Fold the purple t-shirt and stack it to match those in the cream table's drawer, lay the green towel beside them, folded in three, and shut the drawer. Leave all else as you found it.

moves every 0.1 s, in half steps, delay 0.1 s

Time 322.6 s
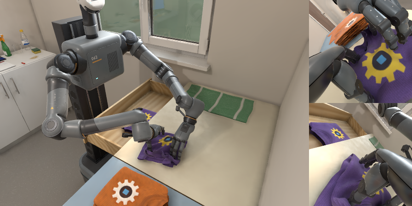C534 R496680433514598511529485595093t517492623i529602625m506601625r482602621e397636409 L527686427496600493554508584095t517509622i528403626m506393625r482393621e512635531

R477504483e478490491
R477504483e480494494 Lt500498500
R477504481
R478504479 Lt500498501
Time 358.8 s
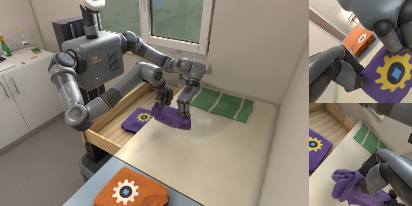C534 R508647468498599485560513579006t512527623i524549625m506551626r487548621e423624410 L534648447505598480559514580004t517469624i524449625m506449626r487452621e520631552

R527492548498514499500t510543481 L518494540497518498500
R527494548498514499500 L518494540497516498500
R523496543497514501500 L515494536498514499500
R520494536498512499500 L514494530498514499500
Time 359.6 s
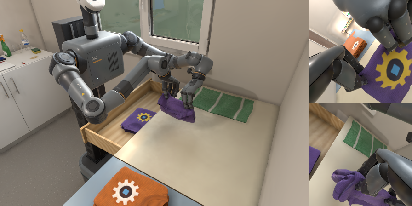C534 R517645483495598483572515568006t511527623i524549624m506551626r487549621e437622419 L540646460503597475573515567004t517469624i524449625m506449626r487452621e521630560

hold
L500500500501500498500
hold
hold
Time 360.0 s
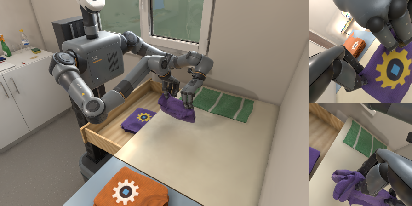C534 R517645483496598483572515568006t511527623i524549624m506551626r487549621e437622419 L540645459503597475573514566004t517469624i524449625m506449626r487452621e521630560

hold
hold
hold
hold
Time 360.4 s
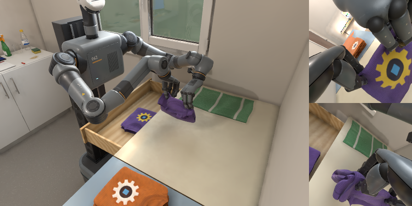C534 R517645483496598483572515568006t511527623i524549624m506551626r487549621e437622419 L540645459503597475573514566004t517469624i524449625m506449626r487452621e521630560

hold
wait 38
B498500501
B491500506
B479500516
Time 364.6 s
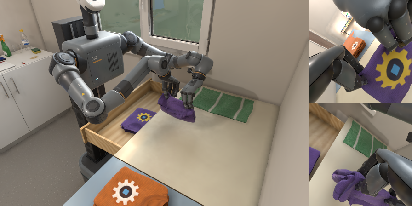C534 R517645483496598483572515568006t511527623i524549624m506551626r487549621e437622419 L539646460503597475573514567004t517469624i524449625m506449626r487452621e521630560

B466499527
L492494509 B455498536
R495496508 B446498541
R497498505498500499500 L497496505 B441498542
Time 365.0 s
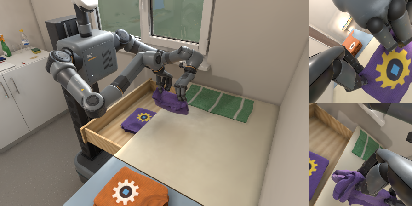C534 R507645503497598483566515574006t511528623i524549624m506551626r487549621e433622430 L531646481505597476567514573004t517469624i524449625m506449626r487452621e507630576

B438498544
B438497545
B443498543
B450498536
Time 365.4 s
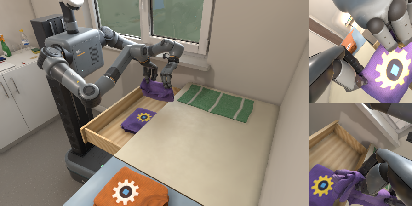C534 R486645531500598482555515582006t511528623i524549625m506551626r487549621e424622449 L514645513509597477557514581004t517469624i524449625m506449626r487452621e477630604

B460499528
B471499520
B485500510
R505502496 L504504493
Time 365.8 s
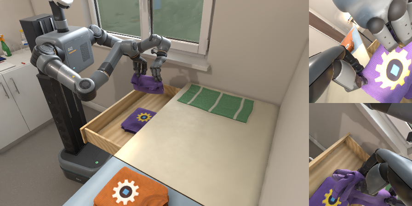C534 R472644547502598482548515586006t512528623i524549625m506551626r487549621e416622461 L501645531511597477550514585004t517469624i524449625m506449626r487452621e455630620

L506504494
hold
hold
hold
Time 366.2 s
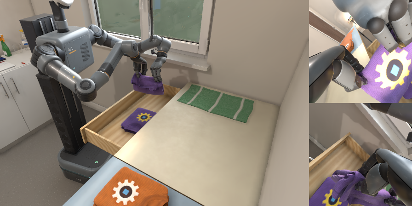C534 R473645546501598482548515586006t512528623i524549625m506551626r487549621e416622461 L502646530510597477550514585004t517469624i524449625m506449626r487452621e454630621

R497498501
hold
hold
hold
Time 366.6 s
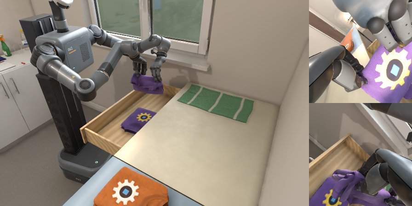C534 R473645546501598482548515586006t512528623i524549625m506551626r487549621e416622461 L501645531511597477550514585004t517469624i524449625m506449626r487452621e454630621

hold
hold
hold
hold
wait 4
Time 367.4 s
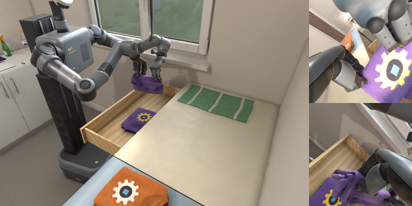C534 R473645546501598482548515586006t512528623i524549625m506551626r487549621e416622461 L501645531511597477550514585004t517469624i524449625m506449626r487452621e454630621

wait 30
R501508503 L501508503
R501518506 L501518506
R502528508498500499500 L505530508498500499500
R504536509499500497500 L505536510499500497500
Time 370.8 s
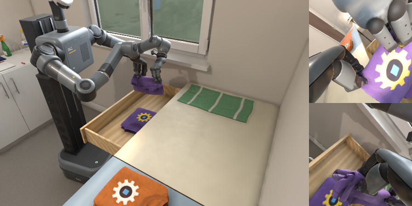C534 R473647547501598482548515586006t512528623i524549625m506551626r487549621e416623462 L501648531511597477550514585004t517469624i524449625m506449626r487452621e453630621

R505538510499500497500 L505538510499500497500
R502538511499500497500 L504538509
R502538511499500497500 L504538509498500499500
R504540509499500497500 L505538510499500497500
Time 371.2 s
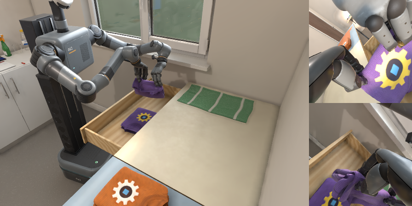C534 R474656549503598481549515586006t512528623i524549625m506551626r487549621e415626463 L503657534512596477550514585004t517469624i524449625m506449626r487452621e451633623

R505538510499500497500 L505538510499500497500
R504538509497500498500 L502538511499500497500
R504538509 L504538509
R502538508499500497500 L503538507497498498500
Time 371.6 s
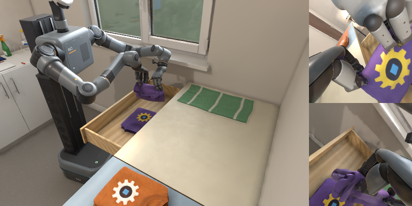C534 R475664551505598480549516586006t512528623i524549625m506551626r487549621e414629465 L504665536514596476551514585004t517469624i524449625m506449626r487452621e448636624

R501538506498500496500 L502538504497500498500
R499540502496500500500 L501538503496502500500
R498540499496500500500 L498540499494502498500
R497538498494500498500 L497540498494500498500
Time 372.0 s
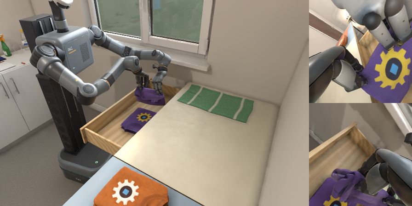C534 R475673552506597478549517586006t512527623i524549625m506551626r487549621e413632467 L504674537514595473551516584004t517469624i524449625m506449626r487452621e446639624

R494534491493502500500 L494534494493502500500
R491532487492502502500 L491530487492502502500
R488528481491502504500 L488528481491502504500
R486526477488502504500 L487526475489504502500
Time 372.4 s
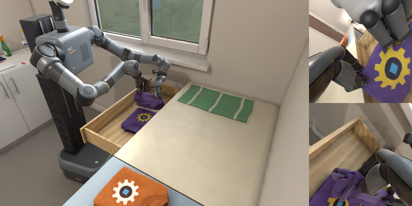C534 R474680550505596472550522584006t512528623i524549624m506551627r487549621e412634467 L503681534513594467552522583004t517469624i524449625m506449626r487452621e443642623

R484524473488502504500 L487524473489504502500
R484522473488502504500 L486524474490504505500
R484522473487502506500 L484522473488504504500
R484522473490502505500 L484522473488504504500
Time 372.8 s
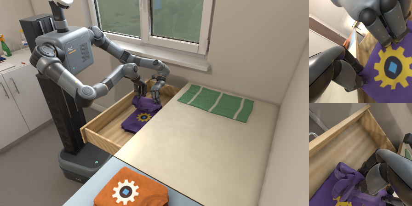C534 R471686544502593463550531581006t511528623i524549624m506552627r487549621e411634466 L500686528509591459553530579004t517469624i524449625m506449626r487452621e442646619

R482524472490502505500 L484524473491502504500
R484524473492502505500 L485524471493502503500
R484524473493502503500 L484524473493502503500
R484524473493502503500 L484524473494502501500
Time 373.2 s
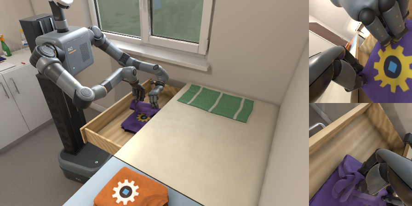C534 R467691538498590457550538578005t511528623i524549624m506552627r487549622e409635464 L496692522506588453554537576004t517469624i524448625m506449626r487452621e440649615

R484526473 L486524474496502502500
R483526475496500502500 L487524473496502502500
R486526474496500502500 L486526474
R486526474 L486526474497500501500
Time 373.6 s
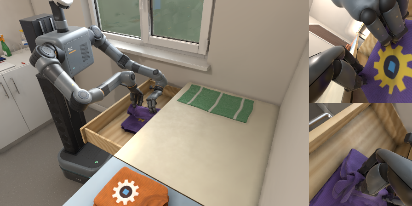C534 R464696532496589454550541576005t510528623i524548624m506552627r487549622e406636460 L493697516504587450554540574004t517469624i524448625m506449626r487452621e439651610

R486524477t511543481 L488524478498500499500
R488522481501500498500 L488520481501500498500
R491516487 L491516485
R495510490 L495512490503500499500
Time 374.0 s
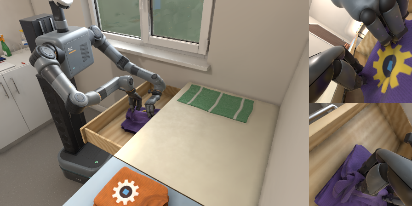C534 R461702527496589455550541576005t510528623i524549624m506552627r487549622e402638457 L490702512504587450554540574004t517469624i524448625m506449626r487452621e438652606

R497506493 L498506496
R498502499
hold
hold
hold
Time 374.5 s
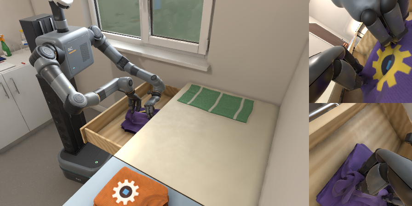C534 R461703526496589455550541576005t510529623i524549624m506552627r487549622e401638456 L490703511504587451554539575004t517469624i524448625m506449626r487452621e438652605

R500500500503500499500 L500502500501500498500
R500502500508500498500 L499504497504498498500
R500504500512502496500 L498506496508498495500
R498506499518502495500 L496508495512500493500
R500508500520502494500e475502479 L494508494514500492500
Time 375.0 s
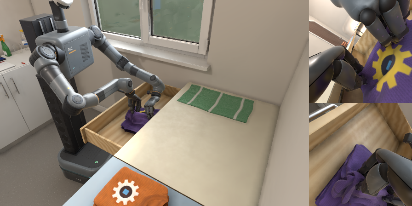C534 R461703526498591460551536578005t510529623i524549624m506552627r487549622e398639455 L490704510506589454554536576004t517469624i524448625m506449626r487452621e438652606

R500508500520502494500 L494508494516498494500
R499508502520502494500 L496510495516498494500
R500508500520502494500 L496510495514500492500
R500508500520500494500 L494508494514500492500
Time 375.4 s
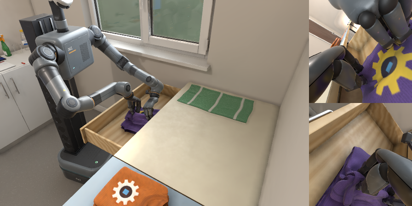C534 R461705527501597474554522582005t510529623i524549624m506553627r487549622e393640450 L489706510511593465555524580004t517469624i524448625m506449626r487452621e439652606

R500508500518500495500 L496510495512498493500
R500508500515502495500 L498510496510498495500
R501506498511502498500 L497508498507500497500
R500506500507500500500 L497508498506500499500
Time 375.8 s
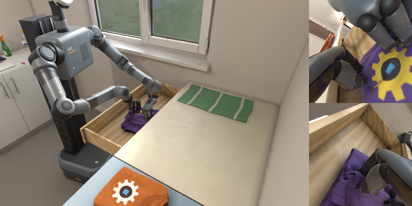C534 R461706528505599487555509583004t509530623i524549624m506553627r487549622e387641448 L488707509516595473555514582004t517469624i524449625m506449626r487452621e439651605

hold
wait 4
R500502500 L499506502
L499504502
hold
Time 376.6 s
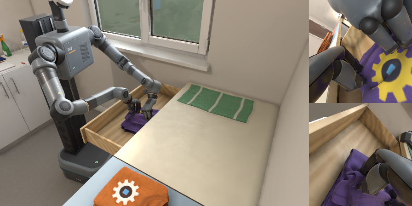C534 R461706528505599490555506583004t509530623i524549624m506553628r487549622e386641448 L488707509517596476555511583004t517469624i524449625m506449626r487452621e440651605

hold
L499504502
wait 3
R500502500503500499500t512539483i498479489m500484491r500501500 Lt505461482i498524488m500514492r500499500
Rt509521494i500498498m500501497r499514503 L498504499t502479493i500505497m500497498r499485503
R499504497500500500500t507488502i503531503m500527499r497533502 Lt500513502i503471503m500471501r497467503
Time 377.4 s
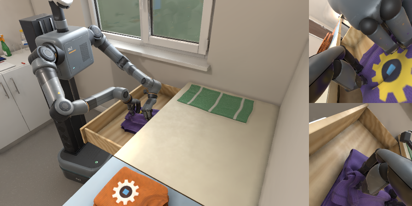C534 R461706528506599491555505583005t509530623i524549625m506553628r487550622e386641447 L488707509517596476555511583004t517469624i524449625m506449626r487451621e440651605

R498504496t507469501i504542501m500540499r496541499 L498504496t500532500i504461500m500458499r496458500
R496502495t506463500i504537498m500534497 L496504495t501538499i504460497m500464498
R496500495t504467497i502525496m500517498 L496502495t501534496m500482498
R499500494t503481496i501514496m500507498r499506498 L496502495t501523495i501491498m500493498r499493498
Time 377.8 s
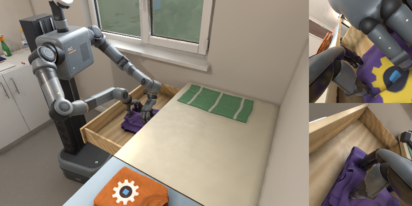C534 R461707527505599490555505583072t517502624i527590626m506591626r483591622e385641447 L487707508517596476555511583072t517497624i528409625m506408625r483409622e439651604

R498500496t500498499i501507498r500503499 L496500495t501514496i500499500
R498500496t498506501i500501500 L498500496t501507498i500502501
R498500496i500496502 L499500494t500501500
R498502496t499504501 L497502493t500497501
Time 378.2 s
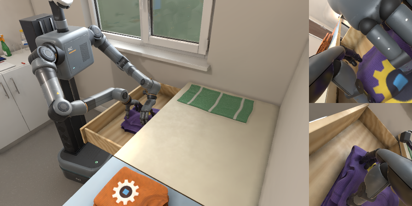C534 R460707526505599490555505583085t517495623i528599623m506595625r483595621e385641446 L487707507516596476555511583093t517514620i528405625m506405624r483405621e439651604

R498502496 L496502495t500494502
R499502494 L496502495t500493502
R499502494i500499500 L497502493t500492502
R498502496 L497502493t500492501
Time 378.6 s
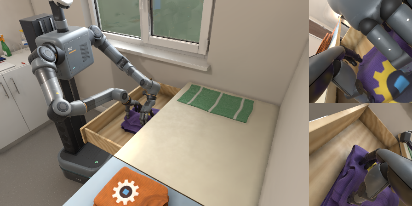C534 R460707525505599490555505583081t517498623i528595625m506595625r483595621e384641446 L486708506517596476555511583087t517508622i528405625m506405624r483405621e439651603

R496502495 L496502495t500493501
R497502493 L496500495t500494501
R499502494 L495500492
R498502496 L495500492t500496501
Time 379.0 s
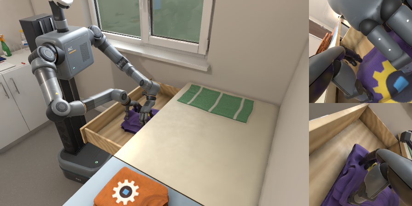C534 R459707524505599490555505583081t517498623i528595625m506595625r483595621e383641445 L485708505517596476555511583081t517503623i528405625m506405624r483405621e439651603

R496500495 L497502493
R496500495
R499502494i500499499 L498500496
R499502494 L496500495
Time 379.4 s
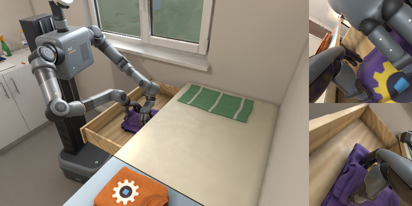C534 R459708523505599490555505583081t517498623i528595625m506595625r483595621e383640444 L485708504517596476555511583080t516502623i528405625m506405624r483405621e439652602

R498500496 L497502493t501497501
R496500495 L497502493
R497502493i500500501 L496500495
L496500495t501497500
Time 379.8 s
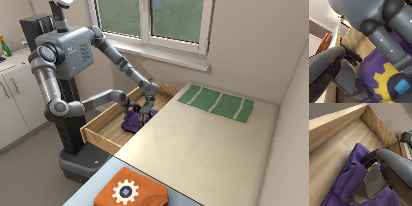C534 R458708522505599490555505583081t517498623i528595624m506595625r483595621e382640444 L484708502517596476555511583080t516502624i528405625m506405624r483405621e439652601

R498500496 L497502493
R498500496 L497500493
R498502496 L496500495
hold
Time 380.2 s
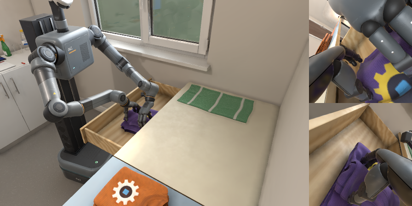C534 R458708521505599490555505583081t517498623i528596625m506596625r483595621e381640443 L484708501517596476555511583080t517501623i528405625m506405624r483405621e439652600

Ri500498500
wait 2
R499498497 L499498497
R499490497 L498488499t501499501
R498480499 L500476500
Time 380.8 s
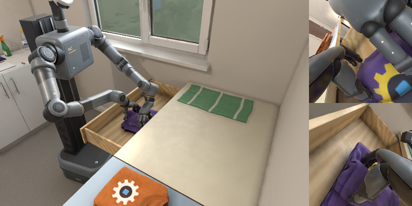C534 R458708521505599490555505583081t517498623i528595625m506596625r483595621e381640443 L483707501516596476555511583079t517501623i528405625m506405624r483405621e439652600

R498468499 L501462503
R499460497i500501500 L499450502t500501500
R499458497i500501500 L500448504
R497460498 L504452509
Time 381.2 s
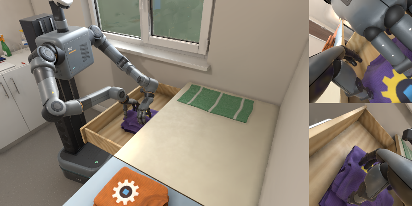C534 R457700520506599490555505583080t517498623i528594625m506596625r483595621e381637441 L483698501516596476555512583079t518500624i528405625m506405624r483405621e440651602

R494460494 L509458515500498500500t499501499
R494462491 L512464519502494501500
R490466486500504500500 L517470530501492503500
R485470483501506498500 L520474536501490503500
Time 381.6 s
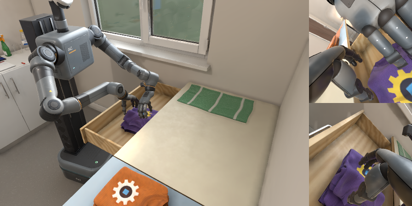C534 R456692519506599490555505583081t517498623i528595625m506596625r483595621e381633438 L485690505517596477552511584080t517501623i528405625m506405624r483405621e441649606

R481472481499508497500 L522478540501490503500
R478474479499510497500 L524480541503490502500
R477478476499510497500 L525482542503490502500
R477478473499510497500 L525482542501490503500
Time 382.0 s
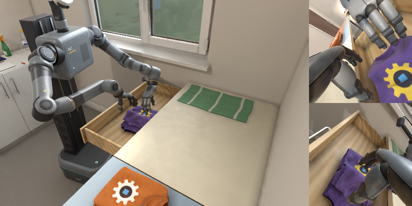C534 R452686514507599490561503579081t517498623i528595625m506596625r483595621e375631434 L490685514517596479546511588080t517502623i528405625m506405624r483405621e441648612

R475478472500510500500 L527480543501490503500
R475478472499510497500 L524482544503490502500
R475480472499510497500 L525482542503490502500
R475480472499510497500 L525480542502490501500
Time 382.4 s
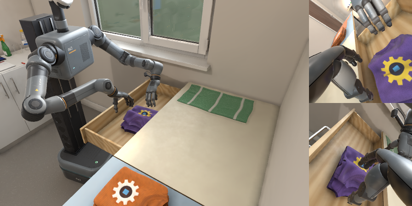C534 R447681508508599490567502574081t517498623i528595625m506596625r483595621e366627430 L495681524517597482539511592080t517502623i528405625m506405624r483405621e441646618

R474480474499510497500 L525480542501490503500
R476480478501510498500e463482491 L525482542501490503500
R483482489e451548521 L519486533502492501500
R490488494498502499500e432622566 L512492522502494501500
